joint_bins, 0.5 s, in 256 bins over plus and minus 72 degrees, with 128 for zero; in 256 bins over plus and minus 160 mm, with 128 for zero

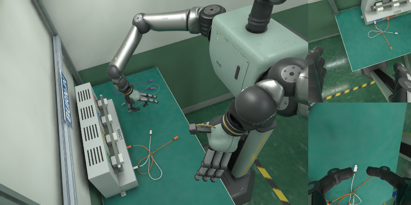R joints 81 46 -112 83 -69 18 -45, 448 -295 120, -34 20 -92, -93 12 36, 22, tips 0 -21 129, 23 102 130, 0 19 130, -23 102 129. L joints 10 120 30 141 -65 36 -127, 379 269 546, 32 -18 -93, -36 -93 5, 126, tips 0 76 145, 23 -74 147, 0 -74 147, -23 -74 147. Torso joints 891. Base. Camera 555 506 1110, -15 -63 -76, -94 33 -10

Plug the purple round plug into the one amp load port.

134 152 115 159 139 92 76 45 128 128 128 128 128 128 128 128 128 128 128 128 128 128 128 128 128 128 128 255 128 128 128 128 128 128 128 128 128 128 128 128 128 128 128 128
